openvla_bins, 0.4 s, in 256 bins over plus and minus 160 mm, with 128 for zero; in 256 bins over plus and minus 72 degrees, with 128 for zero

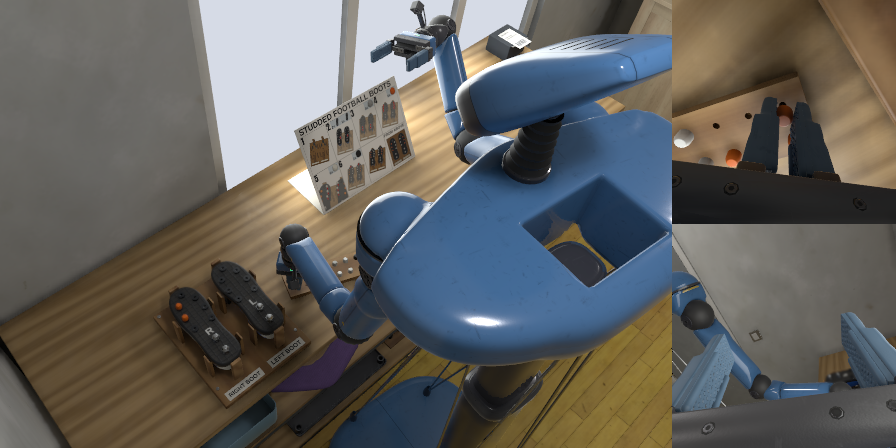R 136 -396 1512, -63 51 -59, -77 -34 54, 94. L -119 173 1817, -4 61 79, -99 -13 5, 15. Base. Camera 2388, 4 -61 -79

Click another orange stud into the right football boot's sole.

128 128 128 128 128 128 255 117 105 83 128 124 123 0 128 128 128
